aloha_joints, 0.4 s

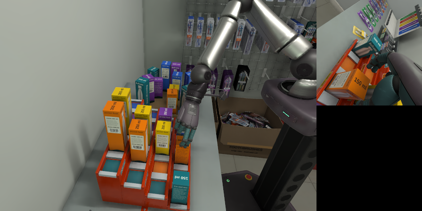R joints 53 59 58 112 -39 14 -61, 520 38 153, 26 -8 -96, 31 95 0, 71, tips 14 3 124, 23 90 126, 7 90 126, -10 41 65, -22 39 60. Torso joints 798. Base. Camera 731 596 721, -16 -80 -59, -98 18 1
[0.929, 1.031, 1.007, 1.960, -0.683, 0.242, -1.058, 0.74, 0.014, 0.003, 0.124, 0.023, 0.090, 0.126, 0.007, 0.090, 0.126, -0.010, 0.041, 0.065, -0.022, 0.039, 0.060, 0.798, 0.000, 0.000, 0.000]

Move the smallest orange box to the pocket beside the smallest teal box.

[0.873, 1.096, 0.915, 1.938, -0.719, 0.167, -1.069, 0.60, 0.015, 0.011, 0.124, 0.023, 0.083, 0.126, 0.007, 0.081, 0.126, -0.010, 0.041, 0.065, -0.021, 0.039, 0.059, 0.798, 0.000, 0.000, 0.000]
